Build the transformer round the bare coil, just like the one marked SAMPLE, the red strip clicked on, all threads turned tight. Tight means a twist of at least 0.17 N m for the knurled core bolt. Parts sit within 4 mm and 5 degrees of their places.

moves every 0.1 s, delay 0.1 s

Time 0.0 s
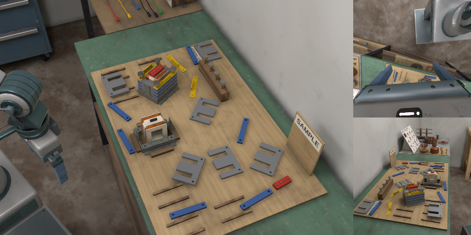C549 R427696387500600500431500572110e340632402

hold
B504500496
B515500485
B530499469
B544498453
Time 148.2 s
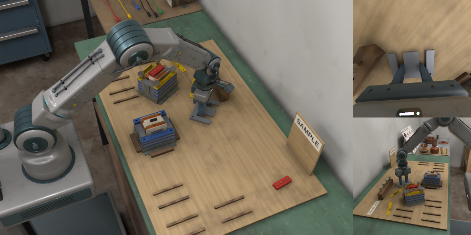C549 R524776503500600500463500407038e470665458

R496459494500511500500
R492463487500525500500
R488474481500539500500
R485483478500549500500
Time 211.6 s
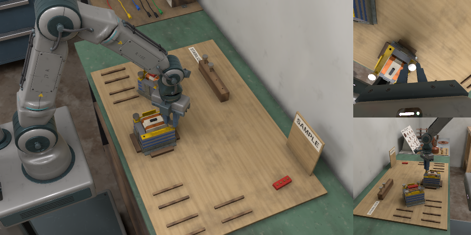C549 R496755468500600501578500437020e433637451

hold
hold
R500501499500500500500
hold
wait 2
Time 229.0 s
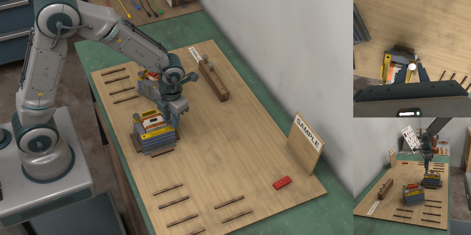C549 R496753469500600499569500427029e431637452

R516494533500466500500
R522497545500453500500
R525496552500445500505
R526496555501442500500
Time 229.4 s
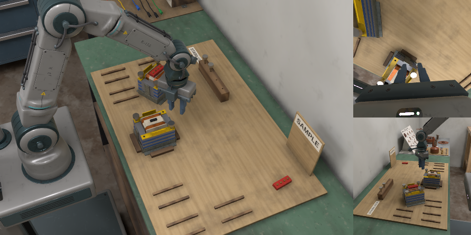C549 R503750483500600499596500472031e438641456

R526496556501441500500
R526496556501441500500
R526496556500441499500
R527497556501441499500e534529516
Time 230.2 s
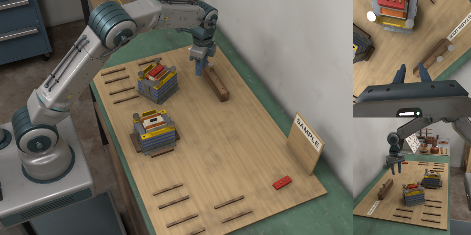C549 R524749528500600500520500598034e465665472

R520512542501455499500
R514509529501468499500
R508504516500482499500
R503502507
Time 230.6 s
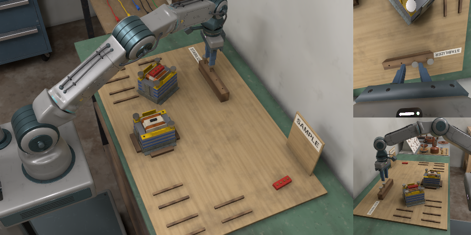C549 R531753543500600500465500594034e471680481

hold
hold
hold
R500507499
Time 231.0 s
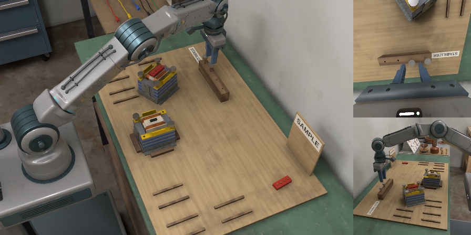C549 R532753544500600500462500593034e471680481

R500515499
R500518499
R500514500
R500509500
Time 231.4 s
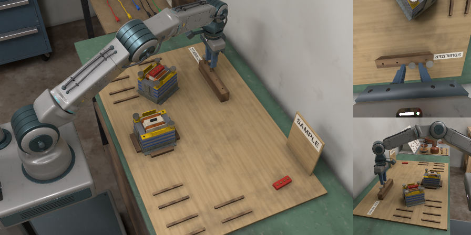C549 R532759544500600500463500593034e472682481

R500505500
R500502500
hold
R500500500500500500479
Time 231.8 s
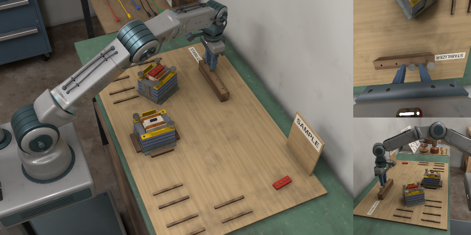C549 R532761544500600500463500593034e472682481

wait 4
R500500500500500500490
hold
hold
R500490500
R500477500
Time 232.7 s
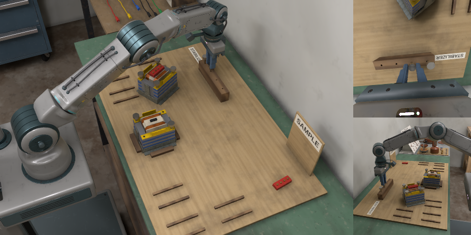C549 R532761544500600500463501593020e472682481

R499459500501499500500
R498451498500497500500
R493454490500487500500
R487466481500475500500
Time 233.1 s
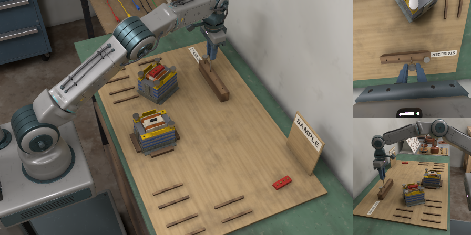C549 R531744544501600500460500592020e469676480

R479478469500460500500e491463461
R472486461500449500500
R468489456500442500500
R467490455500441500500
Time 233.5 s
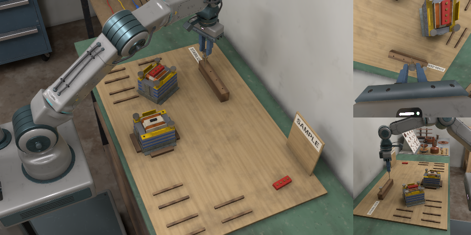C549 R522736531500600501416500554020e464660462

R468492455499441500500
R468494456499441500500
R468497456499441500500e479479456
R468500455500441500500
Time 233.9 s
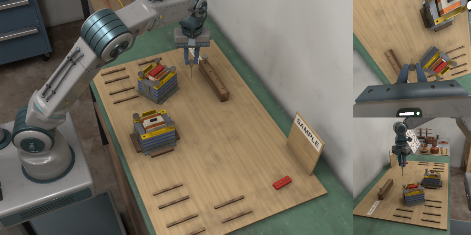C549 R509733513500600500403500474020e455649444

R469502455500440500500
R469503456500441500500
R470503458499443500500
R472504460499447501500e478493464
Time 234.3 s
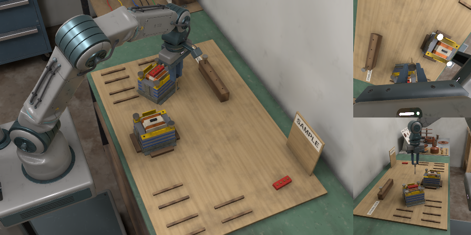C549 R497734495501600501454501411020e444642428

R479505470499460501500e487498471
R487507481500475501500
R494505493500488500500
R498502498
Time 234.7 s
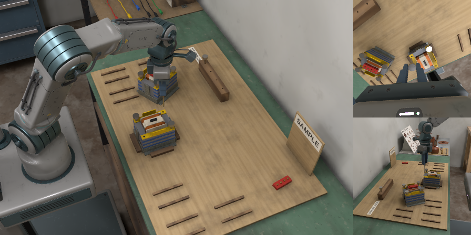C549 R489736484500600500502500400020e440642420

hold
hold
R501505502
R501510504
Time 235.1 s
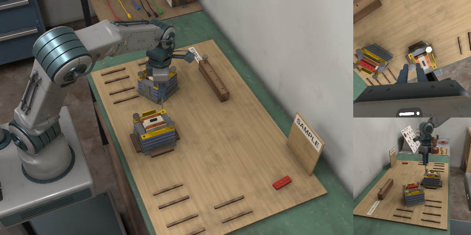C549 R489736484500600500503500400020e440642420

R501512504
R501510502
R500508500
R500506500
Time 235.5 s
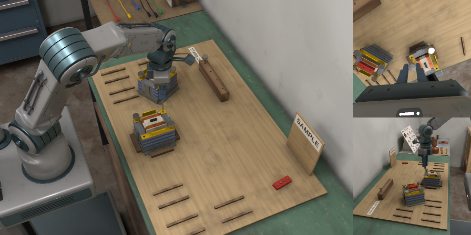C549 R489741485500600500503500400020e443643421

R500504500
R500503500
hold
hold
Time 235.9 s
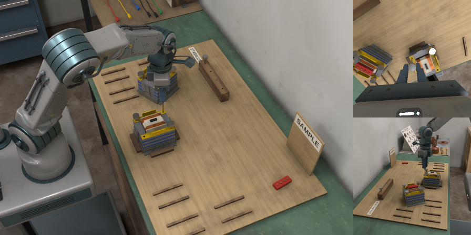C549 R489743485500600500503500400020e444644421

hold
R499505500
R499511500
R499515501
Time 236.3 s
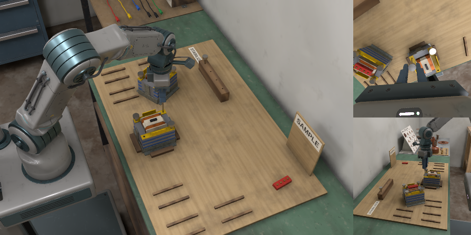C549 R489745485500600500503500400020e445644421

R500517501
R500517501
R500517501
R499514500
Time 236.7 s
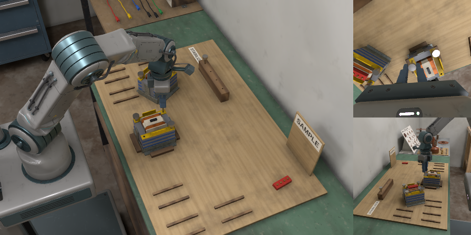C549 R489752486500600499503499400020e449646422

R499512500
R500508500
R500504500501504501500
R500501501501525501500
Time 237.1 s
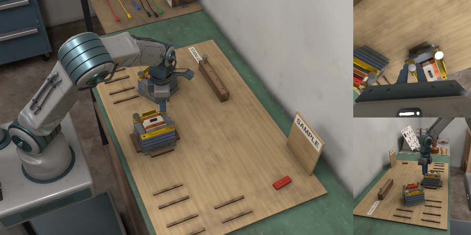C549 R489756486500600500502500400021e451648423

R500500500500548500500
R500500500500561500500
R500500500500564500500
R501500500500564500500
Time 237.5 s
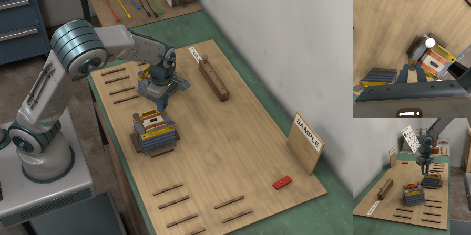C549 R489756486500600501433500426020e445643431

R501500500499564500500
R501500500499564500500e491494516
R501500500500564500500
R501500500500564500500
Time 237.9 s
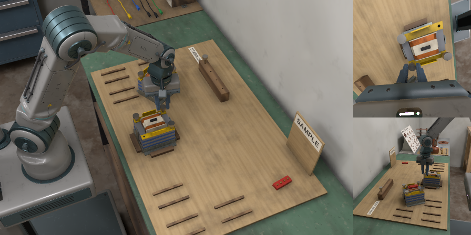C549 R489756486500600500400500506020e441640438

R501500500500564500500
R501500500500564501500
R501500500500565500500
R501500500500565500500
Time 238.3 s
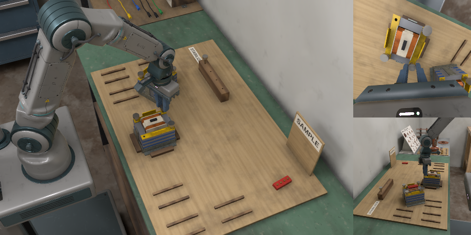C549 R489756486500600500443500582020e437638444

R502500500500564500500
R502500500500564500500
R502500500500564500500
R502500499500564500500
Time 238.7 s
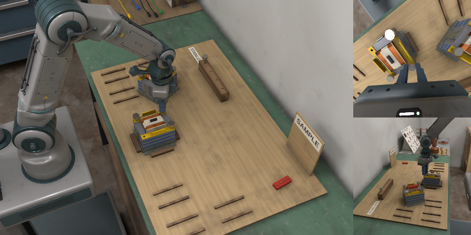C549 R489756486500600500529500596020e435638449

R502500499500564500500e496500506
R502500499500564499500
R502500499500564499500
R502500499500564500500
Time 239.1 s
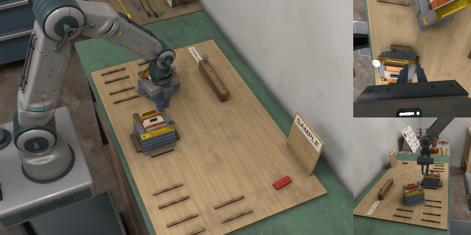C549 R489756486500600500593500538020e433638452

R502500499500565500500
R501500499500565500500
R501500499499560500500
R501500499500539500500
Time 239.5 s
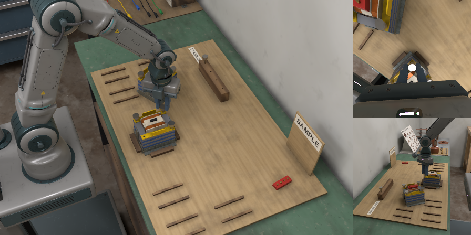C549 R489756486500600500588500452020e431637455

R501500499500516500500
hold
hold
R500500500500500500500
hold
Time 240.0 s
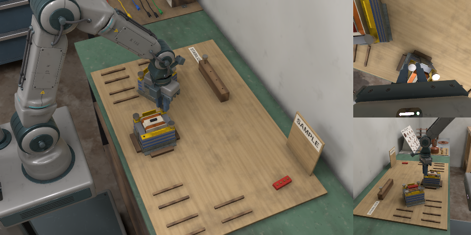C549 R489756486500600500580500440020e430637456

hold
hold
R501500499499474500510
R501500499499449500507
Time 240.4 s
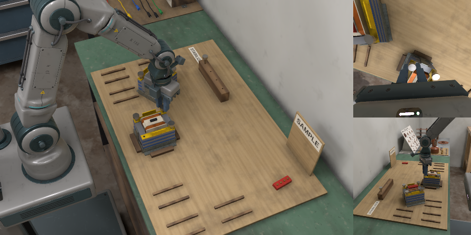C549 R489756486500600500586500448031e431637456

R501500499500436500500
R500500500500436500500
R500500500500436500500
R500500500500436500500
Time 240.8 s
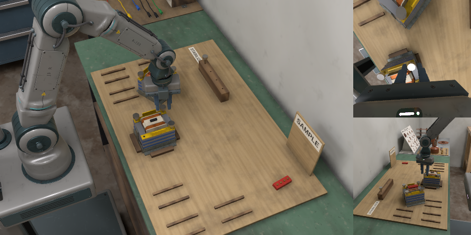C549 R489756486500600500594500535027e432638453

R500500500500436500500
R500500500500436500500
R500500500500435500500
R500500500500435500500e507501488
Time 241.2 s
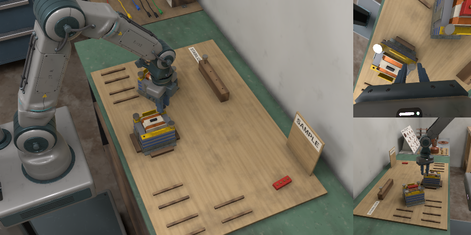C549 R489756486500600500531500595027e434638449

R500500500500436500500
R500500500500436500500
R500500500500436499500
R500500500500436499500
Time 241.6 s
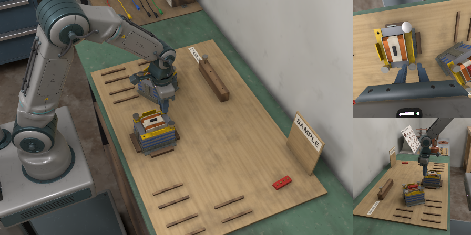C549 R489756486500600500445500584027e437638445

R500500500500436500500
R500500500500436500500e509504485
R500500500500436500500
R499500499500436500500
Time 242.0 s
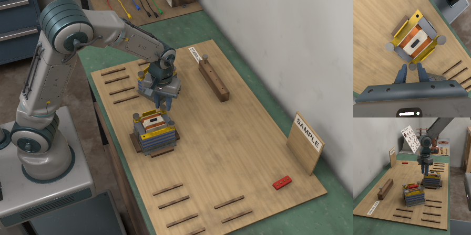C549 R489756486500600500400500510027e440640439

R499500500500435500500
R500500500500435499500
R500500500500436499500
R500500500500436500500e515510479
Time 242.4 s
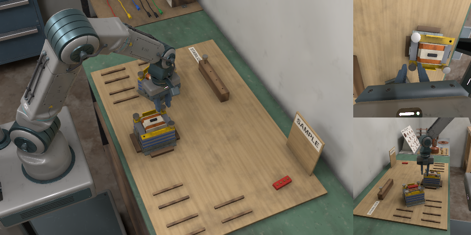C549 R489756486500600500431500428027e444642433

R500500500500436500500
R500500500500444500487
R500500500500486500500
R500500501500532500500
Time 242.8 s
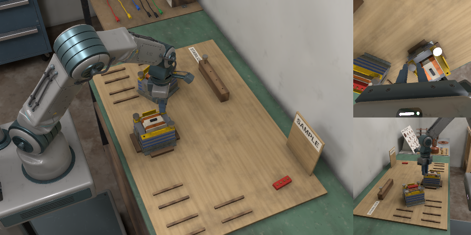C549 R489756486500600500489500401021e449645426

R500500500500559500500
R500500500500565500500
R500500500500565500492
R500500501500564500500
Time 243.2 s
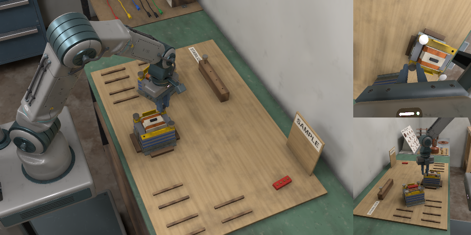C549 R489756486500600500418500443021e443641435

R500500501500564500500e491495514
R500500501500564500500
R501500501500564500500
R501500501500564500500
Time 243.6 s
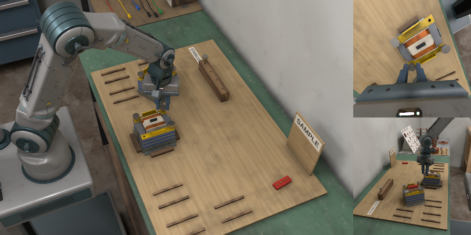C549 R489756486500600500404500528021e439639441

R501500501500565500500
R501500501501565500500
R501500500501564500500
R501500500501564500500
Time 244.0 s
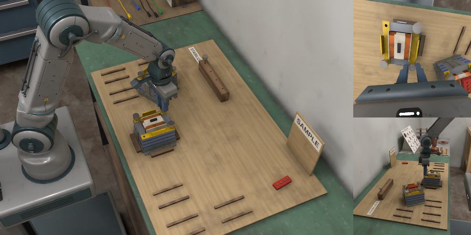C549 R489756486500600500463500593021e436638446

R501500500500564500500
R501500500500564500500
R501500500500564500500
R501500500500564500500
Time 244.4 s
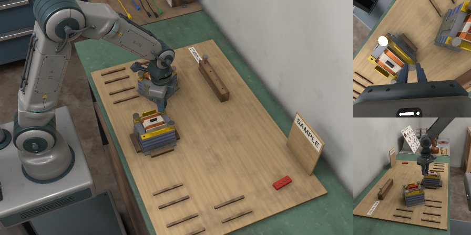C549 R489756486500600500549500587021e433638450

R501500500500564500500e498500506
R501500500500565500500
R501500500501565500500
R501500499500564500500
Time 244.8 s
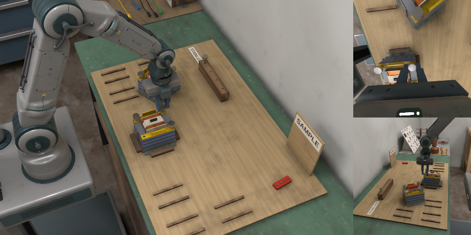C549 R489756486500600500599500515021e432638453

R501500499500564500500
R501500499500560500500
R500500499500539500500
R500500500500516500500
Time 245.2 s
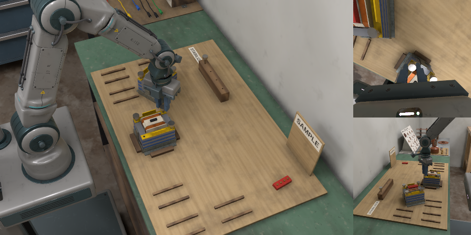C549 R489756486500600500582500442021e430638456

hold
hold
R500500499500475500510
R500500499500450500507
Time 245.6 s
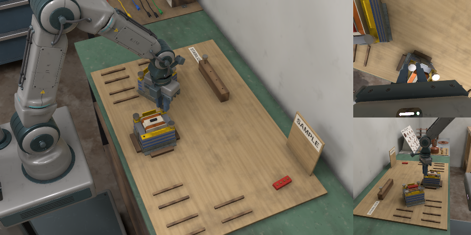C549 R489756486500600500586500449030e430637456

R500500500500437500500
R500500500500436500500
R500500500500435500500
R500500500500435500500
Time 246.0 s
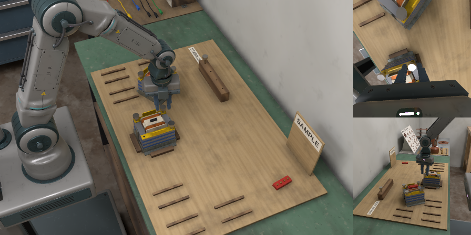C549 R489756486500600500594500535028e432638453

R500500500500436500500e506501489
R500500500500436500500
R500500499500436499500
R500500500500436499500
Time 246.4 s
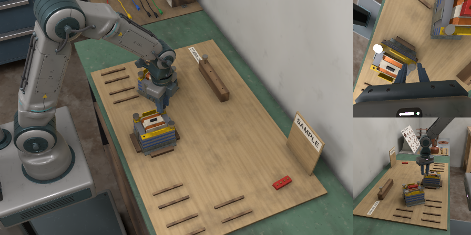C549 R489756486500600500531500595028e434638449

R500500500500436500500
R500500500500436500500
R500500500500435500500e508502487
R500499500500435500500
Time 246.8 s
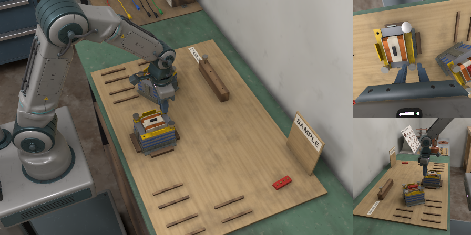C549 R489756486500600500445500584028e436638445

R501500500500436500500
R500500500500436499500
R500500500500436499500
R500500500500436499500
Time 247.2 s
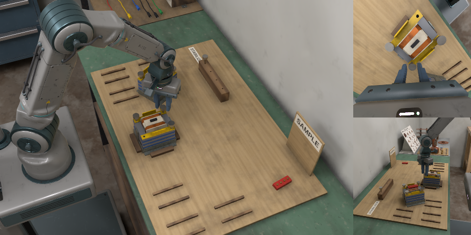C549 R489756486500600500400500509028e439639440

R500500500500436500500e512506483
R499500500500436500500
R500500500500436500500
R500500500500436500500
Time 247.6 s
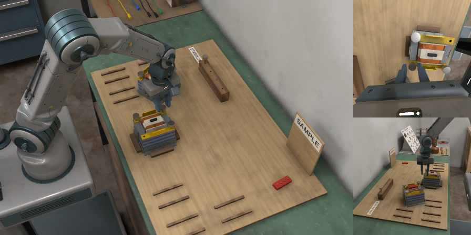C549 R489756486500600500431500428028e444642433

R500500500500436500500
R500500499500444499487
R500500500500485499500
R500500500500532500500
